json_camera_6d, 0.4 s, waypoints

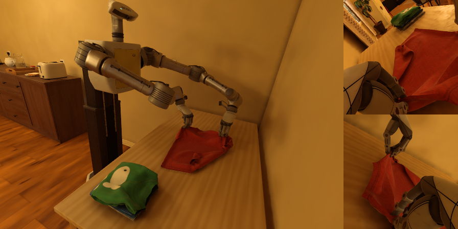R 98 76 1057, -7 92 38, 62 34 -70, 0, tips 18 49 131, 27 59 136, 6 58 134, -11 54 132. L 317 122 990, -8 92 39, 49 -30 82, 0, tips 19 -49 131, 24 -63 136, 6 -60 134, -11 -56 131. Base. Camera 1313, 8 -92 -39
{"right": {"position": [0.098, 0.076, 1.057], "rotation": [0.779, -0.185, 0.599, 0.622, 0.341, -0.705], "gripper": 0.000, "thumb": [0.018, 0.049, 0.131], "index": [0.027, 0.059, 0.136], "middle": [0.006, 0.058, 0.134], "ring": [-0.011, 0.054, 0.132]}, "left": {"position": [0.317, 0.122, 0.990], "rotation": [-0.868, -0.256, 0.425, 0.489, -0.300, 0.819], "gripper": 0.000, "thumb": [0.019, -0.049, 0.131], "index": [0.024, -0.063, 0.136], "middle": [0.006, -0.060, 0.134], "ring": [-0.011, -0.056, 0.131]}, "base": [0.000, 0.000, 0.000]}

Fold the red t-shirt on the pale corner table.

{"right": {"position": [0.097, 0.075, 1.055], "rotation": [0.779, -0.184, 0.599, 0.622, 0.342, -0.705], "gripper": 0.000, "thumb": [0.020, 0.070, 0.120], "index": [0.022, 0.042, 0.128], "middle": [0.006, 0.051, 0.131], "ring": [-0.011, 0.055, 0.132]}, "left": {"position": [0.317, 0.120, 0.989], "rotation": [-0.868, -0.257, 0.425, 0.489, -0.300, 0.819], "gripper": 0.000, "thumb": [0.020, -0.069, 0.121], "index": [0.022, -0.044, 0.127], "middle": [0.006, -0.054, 0.132], "ring": [-0.012, -0.057, 0.131]}, "base": [0.000, 0.000, -0.001]}
